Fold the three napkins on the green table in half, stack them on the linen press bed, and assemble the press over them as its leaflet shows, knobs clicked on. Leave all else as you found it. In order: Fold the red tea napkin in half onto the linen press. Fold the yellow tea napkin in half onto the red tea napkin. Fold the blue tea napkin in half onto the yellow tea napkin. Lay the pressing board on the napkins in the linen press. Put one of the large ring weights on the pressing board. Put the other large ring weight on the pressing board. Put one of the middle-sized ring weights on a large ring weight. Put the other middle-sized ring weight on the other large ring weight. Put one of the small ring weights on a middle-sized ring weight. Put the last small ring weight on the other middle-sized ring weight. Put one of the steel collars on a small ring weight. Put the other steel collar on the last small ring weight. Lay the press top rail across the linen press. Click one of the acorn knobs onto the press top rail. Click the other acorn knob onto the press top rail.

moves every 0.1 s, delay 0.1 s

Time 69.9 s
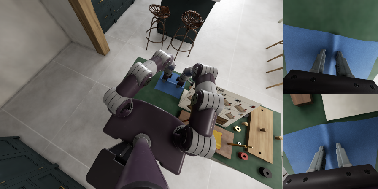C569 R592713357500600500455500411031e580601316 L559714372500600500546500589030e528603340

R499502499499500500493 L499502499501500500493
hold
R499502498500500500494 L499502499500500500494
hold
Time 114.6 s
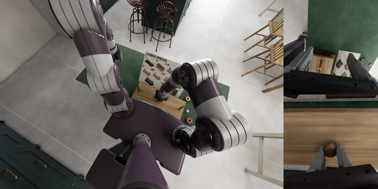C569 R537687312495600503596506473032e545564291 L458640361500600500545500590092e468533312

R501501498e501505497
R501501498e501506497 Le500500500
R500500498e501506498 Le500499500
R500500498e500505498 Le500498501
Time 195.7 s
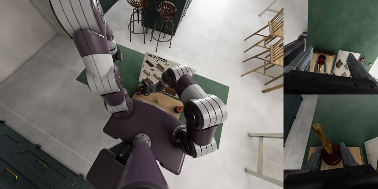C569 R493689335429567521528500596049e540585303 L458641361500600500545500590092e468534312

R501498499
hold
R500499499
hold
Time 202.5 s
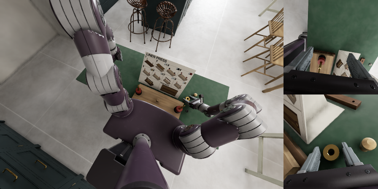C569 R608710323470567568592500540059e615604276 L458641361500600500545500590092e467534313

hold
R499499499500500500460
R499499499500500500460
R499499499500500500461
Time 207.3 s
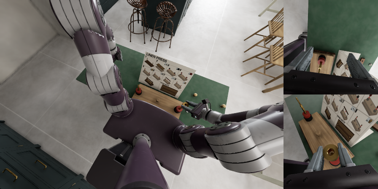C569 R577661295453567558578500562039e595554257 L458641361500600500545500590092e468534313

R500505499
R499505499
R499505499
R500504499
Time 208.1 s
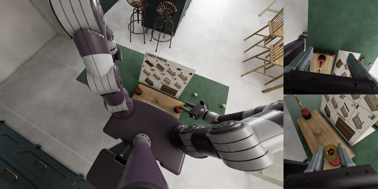C569 R577666295453567558578500562039e598559258 L458641361500600500545500590092e468534313

R500505499
R500505499
R500505499
R499505499
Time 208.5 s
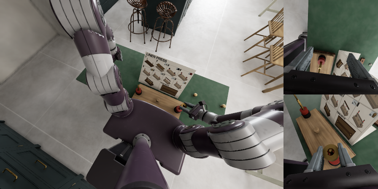C569 R577668295453567558578500562039e599561259 L458641361500600500545500590092e468534313

R499504499
R500504499
R500505499499500500500
R500505499
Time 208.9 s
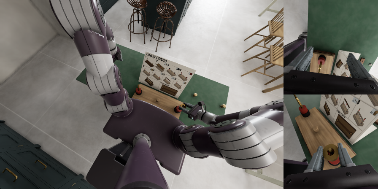C569 R577671295454567558578500562039e600563259 L458641361500600500545500590092e468534313

R499505499
R499505499
R500504499
R500504499
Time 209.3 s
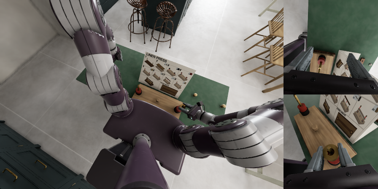C569 R577673295454567558578500562039e601566260 L458641361500600500545500590092e467534313

R499505499
R499505499
R500505499
R500505499
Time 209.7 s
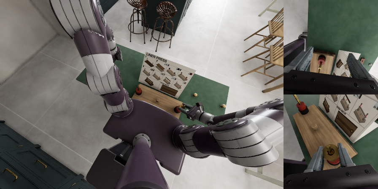C569 R577676295454567558578500562039e603568260 L458641361500600500545500590092e467534313

R499504499
R499504499
R499505499
R499505499
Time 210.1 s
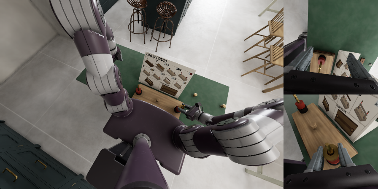C569 R577678295454567558578500562039e604570261 L458641361500600500545500590092e468534313

R499505499
R499505499
R499505499
R499505499
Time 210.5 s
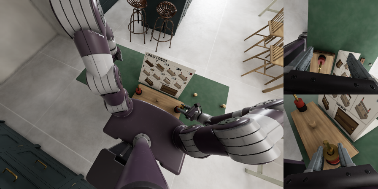C569 R577681295454567558578500562039e604573261 L458641361500600500545500590092e467534313

R499505499
R499504499
R499504499
R499505499
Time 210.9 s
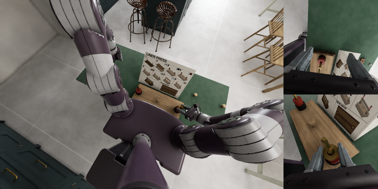C569 R577683295454567558578500562039e605575261 L458641361500600500545500590092e467534313

R499504499
R499499499
hold
hold
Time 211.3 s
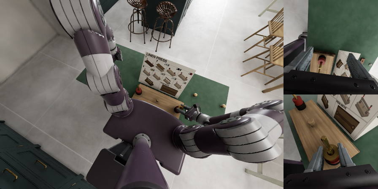C569 R577684295454567558578500562039e606576261 L458641361500600500545500590092e468534313

hold
R500499499500500500500
hold
R499500499500500500524
hold
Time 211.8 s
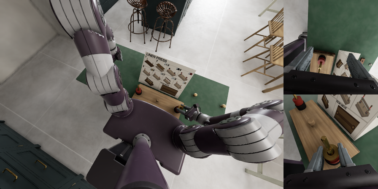C569 R577683295454567558578500562039e606576261 L458641361500600500545500590092e468534313

hold
hold
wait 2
R505492494
R510484489
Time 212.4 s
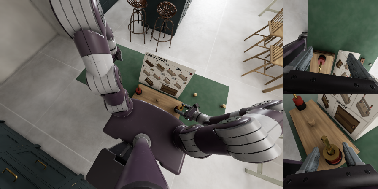C569 R577683295454567558578500562063e606576261 L458641361500600500545500590092e468534313

R519478486500501500500
R526476488500501500500
R534482500500503500500
R538490513500506500500
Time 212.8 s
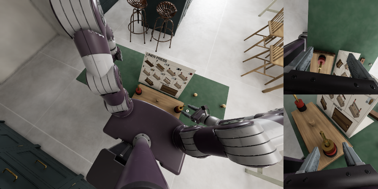C569 R586675290455567559579500561063e607568255 L458641361500600500545500590092e468534313

R540496521500507500500
R540499523500507500500
R540500523501508500500
R539499523501508500500
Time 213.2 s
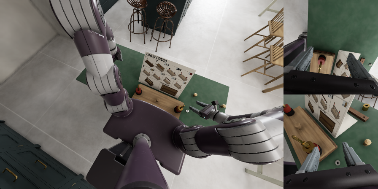C569 R602673298460567563585500553063e610567257 L458641361500600500545500590092e467534313

R538499525501507500500
R537500527500507499500
R531502532500507499500
R525504536501506499500
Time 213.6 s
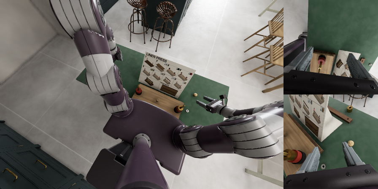C569 R618673309466567566589500545063e613571261 L458641361500600500545500590092e467534313

R517505539501505500500
R512505542501505500500
R510506544501505499500
R509506543501505499500
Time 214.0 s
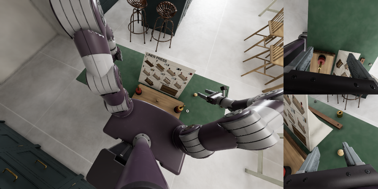C569 R624676326470566569592501539063e614576270 L458641361500600500545500590092e467534313

R508506542502505499500
R508506543502505500500
R509506543501504500500
R509506543501504499500
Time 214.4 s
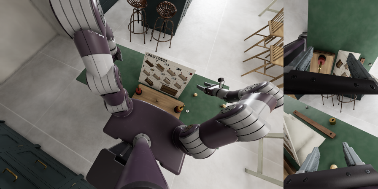C569 R628679344474565571594501534063e613582280 L458641361500600500545500590092e467534313

R508506543501505499500
R507507544501505500500
R502508543501504500500
R496509542502503499500
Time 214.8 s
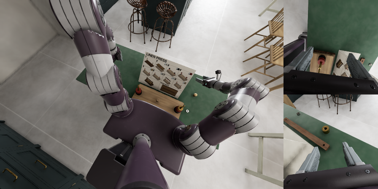C569 R631682363478565573596501529063e612590289 L458641361500600500545500590092e467534312

R488511538
R481512536
R476513535
R475513534
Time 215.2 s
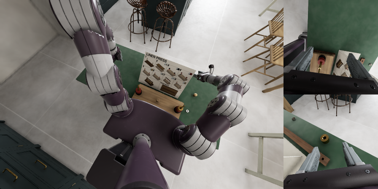C569 R626687379479564574596500527063e607600298 L458641361500600500545500590092e467534312

R475513533
R476513532
R480510526
R486507517
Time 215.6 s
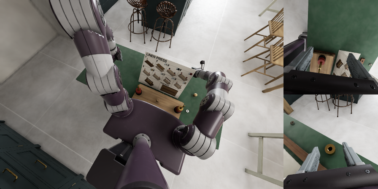C569 R616693393479564574596500527063e600609305 L458641361500600500545500590092e467534312

R493503509
hold
hold
hold
R499503500
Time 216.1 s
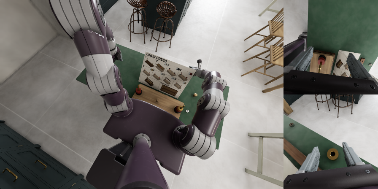C569 R613694396480564574596500527063e598613307 L458641361500600500545500590092e467534312

R499507501
R499512501
R499515501500501500497
R498517501
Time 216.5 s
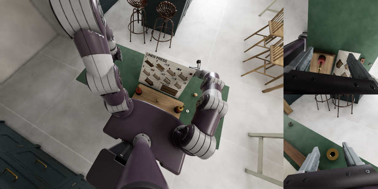C569 R613697397480564574596500527063e597617308 L458641361500600500545500590092e468534312

R498516502
R499516502
R499517501500500500500
R500513500
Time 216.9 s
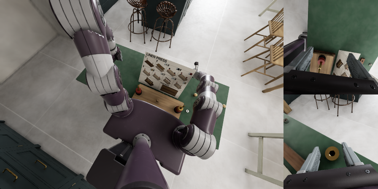C569 R613705398480564574597500526060e596626307 L458641361500600500545500590092e467534312

R500509499
R500504499
hold
hold
